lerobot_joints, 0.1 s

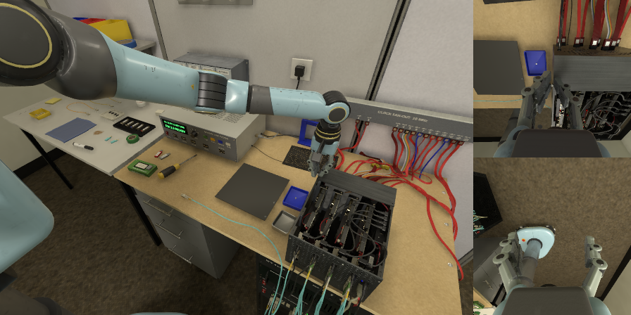R joints 29 0 86 0 -115 0, 515 -241 954, 0 0 -100, 0 -100 0, 104. L joints 11 57 58 57 -82 61, 354 694 896, 1 0 -100, 100 -4 1, 6. Torso joints 560. Camera 423 132 1419, -42 63 -65, 86 51 -6
{"right_j1.pos": 29.5, "right_j2.pos": 0.0, "right_j3.pos": 86.0, "right_j4.pos": -0.1, "right_j5.pos": -115.0, "right_j6.pos": 0.0, "right_grip.pos": 100, "left_j1.pos": 10.6, "left_j2.pos": 57.1, "left_j3.pos": 57.9, "left_j4.pos": 56.6, "left_j5.pos": -81.5, "left_j6.pos": 60.7, "left_grip.pos": 5, "t1.pos": 560.5}

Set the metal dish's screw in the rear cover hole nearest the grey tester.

{"right_j1.pos": 29.5, "right_j2.pos": 0.0, "right_j3.pos": 86.0, "right_j4.pos": 0.0, "right_j5.pos": -115.0, "right_j6.pos": 0.0, "right_grip.pos": 100, "left_j1.pos": 10.4, "left_j2.pos": 57.3, "left_j3.pos": 58.7, "left_j4.pos": 56.7, "left_j5.pos": -82.0, "left_j6.pos": 61.3, "left_grip.pos": 7, "t1.pos": 560.5}
